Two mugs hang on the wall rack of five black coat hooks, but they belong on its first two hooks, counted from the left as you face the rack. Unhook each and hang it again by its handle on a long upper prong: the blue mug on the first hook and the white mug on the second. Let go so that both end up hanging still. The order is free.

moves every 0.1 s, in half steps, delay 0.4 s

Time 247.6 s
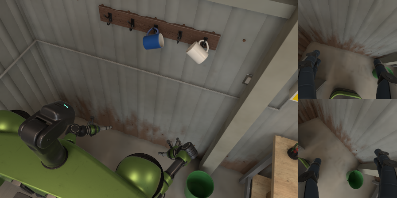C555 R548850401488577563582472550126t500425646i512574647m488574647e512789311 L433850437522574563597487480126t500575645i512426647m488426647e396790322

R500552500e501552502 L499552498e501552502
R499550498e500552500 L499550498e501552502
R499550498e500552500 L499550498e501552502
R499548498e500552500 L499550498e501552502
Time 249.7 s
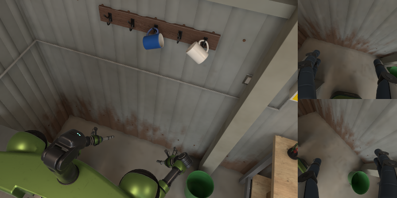C555 R548884401488577563582472550126t500425646i512574647m488574647e512824311 L433884437522574563597487480126t500575645i512426647m488426647e396825322

L560394522529496522500t500495500i500505500m500505500
L564388522530496524500t500493502i500505501m500505501
L567384523533498525500t500499500i500502500m500502500
L569382522533498525500t500492501i500506501m500506501
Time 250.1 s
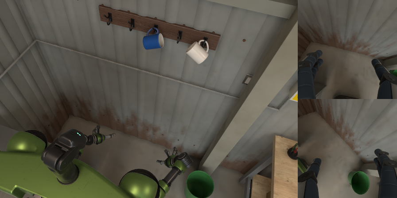C555 R548884401488577563582472550126t500425646i512574647m488574647e512824311 L439874440516569571598497481119t500568646i512433647m488433647e394824320

L569384522533496525500t500502499i500499499m500499499
L569384522532496523500t500494501i500505501m500505501
L566384521533496525500t500504499i500497499m500497499
L566384521531496526500
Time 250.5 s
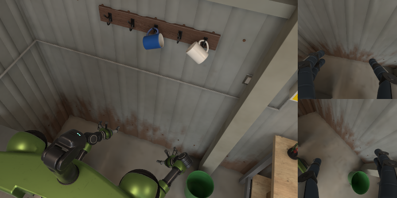C555 R548884401488577563582472550126t500425646i512574647m488574647e512824311 L450854444505556583597515484108t500563647i512438647m488438647e391825324

L566384521531496526500
L566386521531496526500
L566386521533496525500
L566386521533496525500
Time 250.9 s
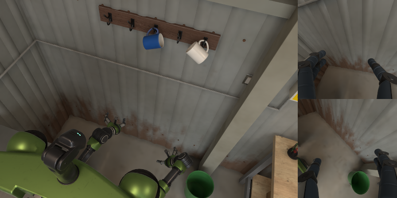C555 R548884401488577563582472550126t500425646i512574647m488574647e512824311 L462834449495539592594532491108t500563646i512438647m488438647e395826333

L566386521530498524500
L566386521530498524500
L566384521531496526500
L566386521531496526500
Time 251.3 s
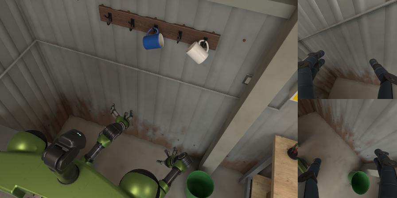C555 R548884401488577563582472550126t500425646i512574647m488574647e512824311 L473814453488520597588547501111t500565646i512436647m488436647e405825343

L565384524533496525500
L563386524533498525500
L563386524533498525500
L561386525531496526500
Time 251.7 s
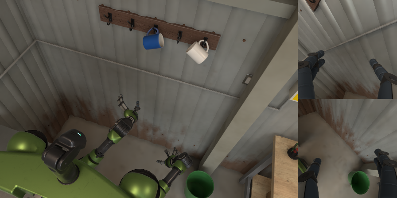C555 R548884401488577563582472550126t500425646i512574647m488574647e512824311 L485793457485500599580559512111t500565646i512436647m488436647e419822352

L560386528530496524500
L561386530530496524500
L559384531531498526500
L558384533531498526500
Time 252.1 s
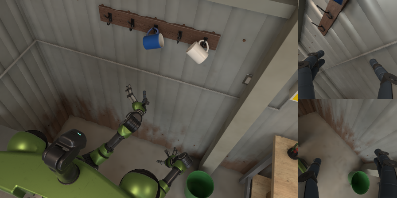C555 R548884401488577563582472550126t500425646i512574647m488574647e512824311 L497773462485478596570567526111t500565646i512436647m488436647e431816359

L554386537531498526500
L548390540530498524500
L538404540526498519500
L528420538520498515500
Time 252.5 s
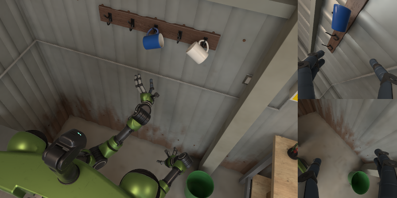C555 R548884401488577563582472550126t500425646i512574647m488574647e512824311 L508753467487459590559570540111t500565646i512436647m488436647e443807367

L516440532
L508456527
L501474517
hold
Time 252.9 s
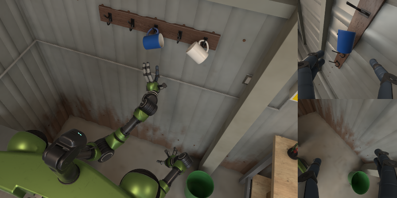C555 R548884401488577563582472550126t500425646i512574647m488574647e512824311 L516735474492444582549570553111t500565646i512436647m488436647e451798375

hold
hold
hold
hold
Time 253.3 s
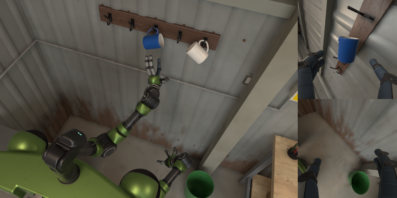C555 R548884401488577563582472550126t500425646i512574647m488574647e512824311 L517730478493442581548569554111t500565646i512436647m488436647e454793378

L495498498
L494498496
hold
L494498496
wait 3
L495484518t500499500i500502500m500502500
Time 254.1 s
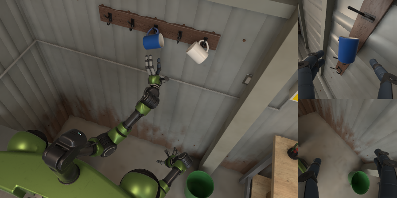C555 R548884401488577563582472550126t500425646i512574647m488574647e512824311 L517730478493442581548569554111t500565646i512436647m488436647e453794378

L493470538501498502500t500493501i500506501m500506501
L491460554t500498501i500502501m500502501
L491458559503498501500t500489501i500509501m500509501
L491460554t500499499i500502499m500502499
L491462550t500496500i500503500m500503500
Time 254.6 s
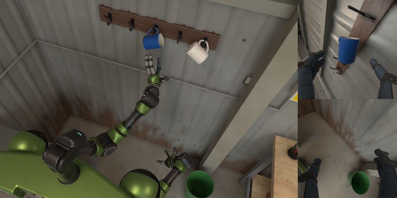C555 R548884401488577563582472550126t500425646i512574647m488574647e512824311 L517728480493442581547569554108t500563646i512438647m488438647e454792380

L493466543t500487500i500510500m500510500
L493468538t500499500i500502500m500502500
L491472535t500492500i500508500m500508500
L491474530t500506498i500496499m500496499
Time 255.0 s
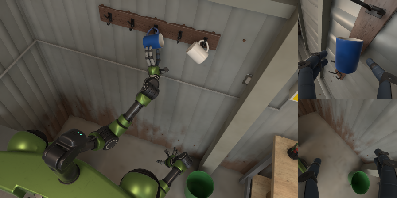C555 R548885401488577563582472550126t500425646i512574647m488574647e512824311 L516721490492441580546569556097t500557646i512443647m488443647e456785386

L494482520t500505499
Lt500506499
hold
Lt500496500i500505500m500505500
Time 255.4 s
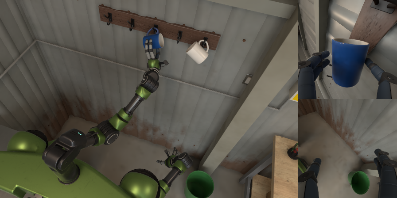C555 R548884401488577563582472550126t500425646i512574647m488574647e512824311 L515716497492441580546569555084t500550646i512450647m488450647e456779390

Lt500488500i500513500m500513500
Lt500488500
Lt500488500i500512500m500512500
Lt500498500i500501500m500501500
Lt500489499i500507500m500507500
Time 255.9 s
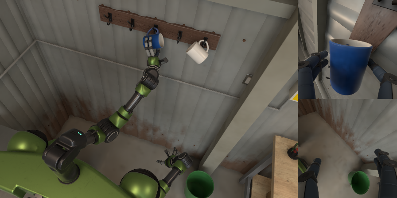C555 R548884401488577563582472550126t500425646i512574647m488574647e512824311 L515715498492441580547569555089t500554645i512448646m488448646e456778391

Lt500477496i500516498m500516498
Lt500470494i500522497m500522497
Li500522497
Lt500469493i500526496m500526496
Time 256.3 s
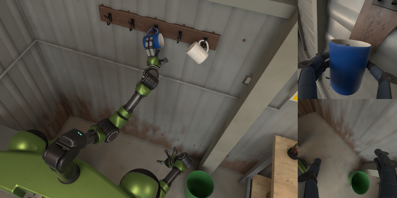C555 R548885401488577563582472550126t500425646i512574647m488574647e512824311 L515715498492441580547569555072t500546646i512457646m488457646e456778391

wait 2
R497498499 L494486492491498504500
L493476488481498506500
L490462483475500509500
L488454479474500510500
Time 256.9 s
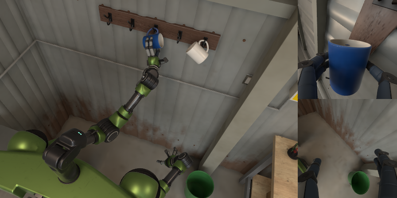C555 R548885401488577563582472550126t500425646i512574647m488574647e512824311 L515715499492441580547569555068t500543645i512458646m488459647e456778391

L487450475477500508500
L486448469485500505500
L484444463
L478442460
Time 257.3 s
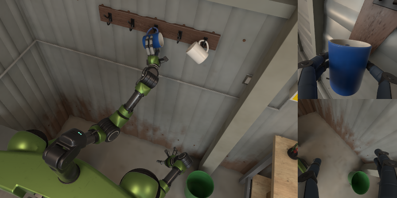C555 R548885401488577563582472550126t500425646i512574647m488574647e512824311 L515712497494450586543576548068t500543645i512458646m488459646e458775392

L452440460497500499500
L421446465497498497500
L391454481495498493500
L372464498494496492500
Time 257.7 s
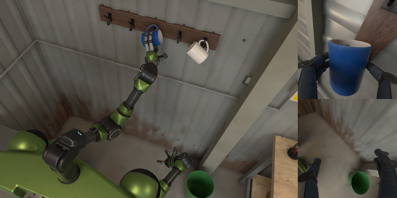C555 R548885401488577563582472550126t500425646i512574647m488574647e512824311 L513703492496457590541582541068t500543645i512458646m488459646e461771392

L364474514494496492500
L363482526494496492500
L366488533494496492500
L367492539495496493500
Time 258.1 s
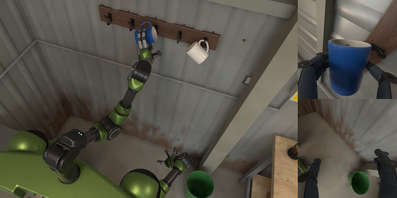C555 R548884401488577563582472550126t500425646i512574647m488574647e512824311 L500695487494460591543582539068t500543645i512458646m488459646e457773395

L369496545495496493500
L372500552494498492500
L382506559494498492500
L394512562495498493500
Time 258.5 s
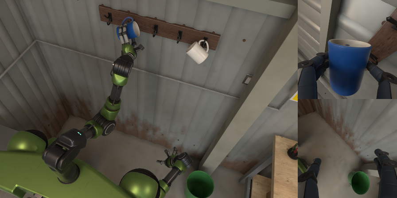C555 R548885401488577563582472550126t500425646i512574647m488574647e512824311 L476692492490464593546581536068t500543645i512458646m488459646e447774402

L420516557496498495500
L446514546497498497500
L473510527
hold
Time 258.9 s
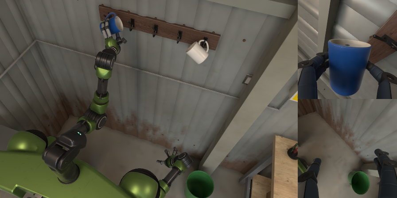C555 R548884401488577563582472550126t500425646i512574647m488574647e512824311 L455693502488468594549580534068t500543645i512458646m488459646e434774410

L497498499
hold
hold
hold
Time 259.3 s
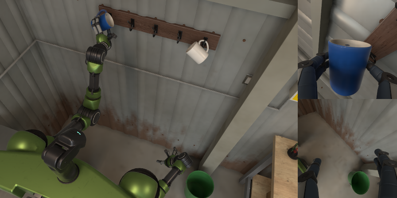C555 R548884401488577563582472550126t500425646i512574647m488574647e512824311 L446696510486470594550580533068t500543645i512458646m488459646e429774413

hold
hold
L500496496
hold
hold
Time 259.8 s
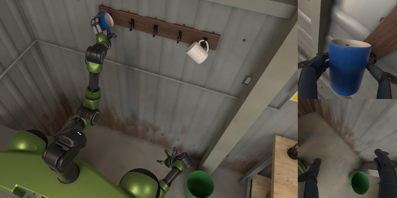C555 R548884401488577563582472550126t500425646i512574647m488574647e512824311 L446696510486470594550580533068t500543645i512458646m488459646e429774413

hold
L502512510502500499500
L508528523504502500500
L509540531
L509540531
L508538527502500499500
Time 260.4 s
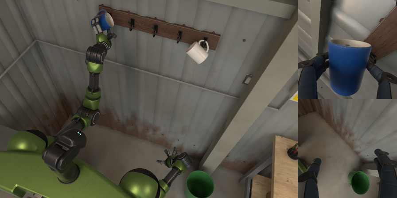C555 R548884401488577563582472550126t500425646i512574647m488574647e512824311 L447696510486470594550580533068t500543645i512458646m488459646e429774412

L508534523
L505532517505500498500
L504530514509500496500
L501532513515500495500
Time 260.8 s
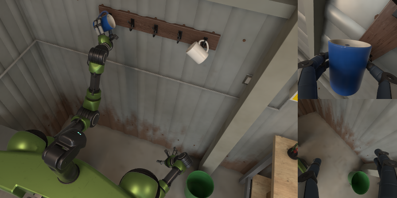C555 R548885401488577563582472550126t500425646i512574647m488574647e512824311 L449703515487468594550580534068t500543645i512458646m488459646e428778411

L500528509519500494500
L499526507521500493500
L498520505519500494500
hold
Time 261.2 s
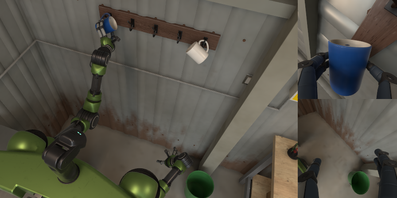C555 R548884401488577563582472550126t500425646i512574647m488574647e512824311 L450709519486465593551577537068t500543645i512458646m488459646e427782409

hold
L498498496
hold
hold
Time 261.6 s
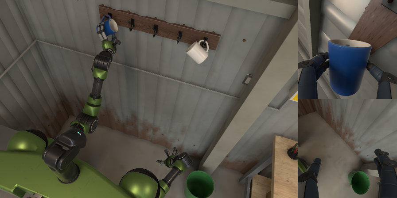C555 R548884401488577563582472550126t500425646i512574647m488574647e512824311 L450713521484455588554571546068t500543645i512458646m488459646e426786406

R499476507507504495500t500504500i500496500m500496500 L498498496t500476496i500519497m500519497
R502450519513508490500t500510500i500495500m500495500 Lt500492500i500507500m500507500
R500420530521514482500t500505500 Lt500501500i500499500m500499500
R500400539526516480500t500504500i500496500m500496500 Lt500502500i500498500m500498500
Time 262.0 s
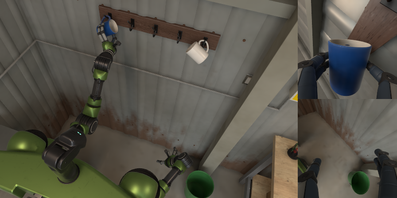C555 R548884401488577563582472550126t500425646i512574647m488574647e512824311 L450714521484454587554570547068t500543645i512458646m488459646e426787406

R501386546529518476500t500502500i500496500m500496500 Lt500502500i500496500m500496500
R500380548531520475500t500500499i500501500m500501500 Lt500502500i500495500m500495500
R500378548533520475500t500508501i500495501m500495501 Lt500510500i500488500m500488500
R498378549533520475500t500501500i500498500m500498500 Lt500520500i500481500m500481500
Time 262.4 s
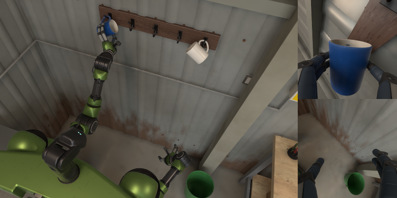C555 R548873406499571571582461541118t500432646i512568647m488568647e508825307 L450714521484454587554570547072t500547645i512457647m488458647e426787406

R499378551533520475500t500508502i500494501m500494501
R499378551533520475500t500498499i500500499m500500499 L498502496t500509500
R499378551534520474500t500505500i500498500m500498500 L501510478t500501500
R499378551534520474500t500496499i500502499m500502499 L507520456i500499500
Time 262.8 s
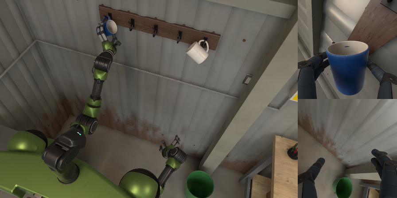C555 R549852415518556581579442522110t500437646i512564648m488564648e505826304 L450714521484454587554570547094t500557645i512445647m488446647e426787406

R498378549533520475500 L511532432
R498378549533520475500 L513540416
R499378551533522475500 L508552405
R499378551533522475500 L497562400
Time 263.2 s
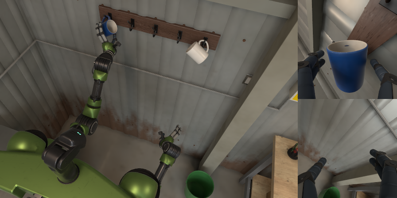C555 R550831425535535587570429501106t500439646i512562647m488562647e504826304 L450716518484454588554570546112t500566645i512436647m488437647e426789404

R499378553533520475500 L470572408
R499378551532520473500 L444580422
R499378553532520473500 L425580439
R497378554532520473500 L419578451
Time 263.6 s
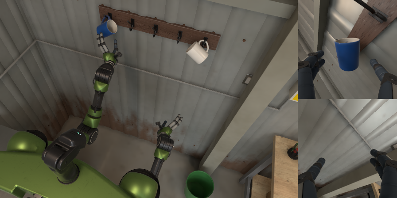C555 R550809434550512586557421478111t500435646i512564647m488564647e505825309 L452724503485454588554570546112t500566645i512436647m488437647e425800393

R499380553533520475500 L429564459
R502380554533520475500 L446550467
R506380552533520475500 L469528479
R506380554533520475500
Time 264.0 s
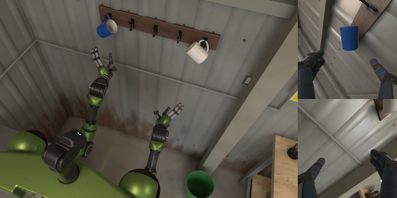C555 R551788443560488579540419457111t500435646i512564647m488564647e506823319 L441738491485454588554570546112t500566645i512436647m488437647e416813379

R508380553533520475500
R511380554532520473500
R513380553530520474500
R516384552531520475500 L500498496
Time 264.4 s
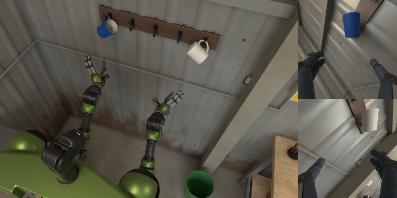C555 R552766453566464566522425438111t500435646i512564647m488564647e507819333 L434745487485454588554570546112t500566645i512436647m488437647e411817371

R520398546526518480500
R521416539520512485500
R522436530511508491500
R520454520
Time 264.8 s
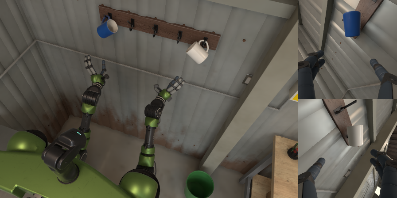C555 R554745462566443549502436423111t500435646i512564647m488564647e508811348 L434745487484454587554570546112t500566645i512436647m488437647e411817371

R513474510
hold
hold
hold
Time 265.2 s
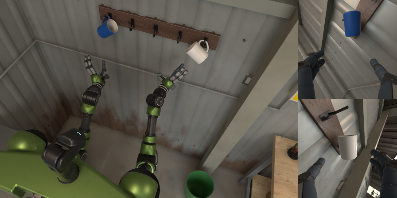C555 R558733469564434540493443418111t500435646i512564647m488564647e510804358 L434745487484454587554570546112t500566645i512436647m488437647e411817371

hold
hold
R500498496
R499496494 L499500498
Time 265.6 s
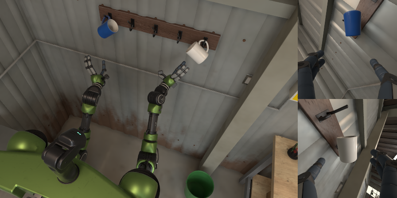C555 R559732469564434540492443418111t500435646i512564647m488564647e510803359 L434745487484454587554570546112t500566645i512436647m488437647e411817371

hold
hold
L501498497
hold
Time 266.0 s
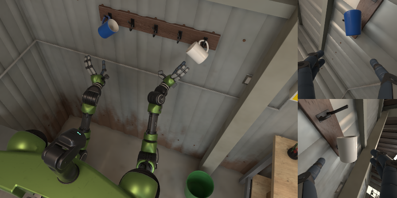C555 R559732469564434540493443418111t500435646i512564647m488564647e510803359 L434745487484454587554570546112t500566645i512436647m488437647e411817371

hold
R519480509t500502500i500498500m500498500
R538460521502498499500t500508501i500493501m500493501
R552446529503498501500t500501500i500499500m500499500
R555446530t500510501i500492501m500492501
R550448528t500501499i500498499m500498499
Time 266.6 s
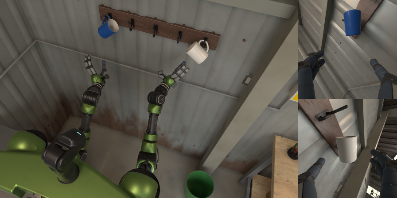C555 R559731469564434540493443418111t500435646i512564647m488564647e511803360 L435745487484454587554570546112t500566645i512436647m488437647e411817371

R545452524t500505500i500496500m500496500
R537458519t500514500i500488501m500488501
R531464515t500502500i500498500m500498500
R522476510t500511500i500490500m500490500
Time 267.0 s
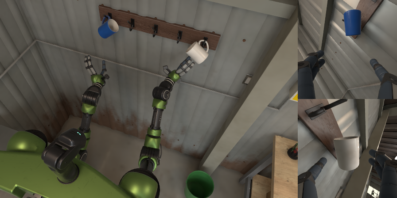C555 R567723474564434539493444417099t500442647i512558647m488558647e516795367 L435745487484454587554570546112t500566645i512436647m488437647e411817371

R511488504t500493499i500504499m500504499
R502494499
Rt500502499i500498499m500498499
Rt500510500i500489500m500489500
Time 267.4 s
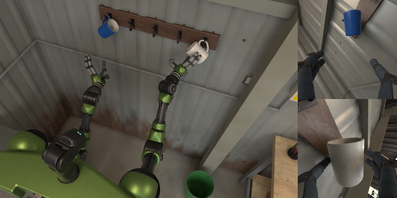C555 R574716478564434539493444417084t500450646i512551648m488551648e519789371 L435745487484454587554570546112t500566645i512436647m488437647e411817371

Rt500511500
Rt500510500i500489500m500489500
Ri500496500m500496500
Rt500519497i500487499m500488499
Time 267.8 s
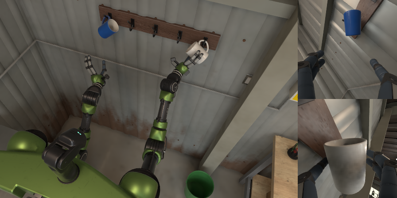C555 R575715479564434540493444417084t500449646i512551647m488551647e520789371 L435745487484454587554570546112t500566645i512436647m488437647e411817371

Rt500530494i500478497m500479497
Rm500478497
Rt500531492i500473495m500474495
Rt500530493
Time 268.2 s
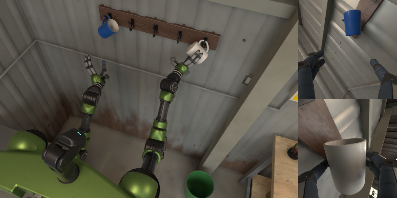C555 R574715479564434540494444417071t500455646i512544647m488544647e520789371 L435745487484454587554570546112t500566645i512436647m488437647e411817371

hold
hold
R496488491491500504500
R494476487482500508500
R492462482475500509500
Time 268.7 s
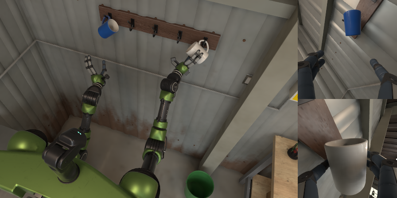C555 R575715479564434540494444417068t500458645i512544647m488543647e520789371 L435745487484454587554570546112t500566645i512436647m488437647e411817371

R491454480474500510500
R490448474479500507500
R489448470485500505500
R487444462
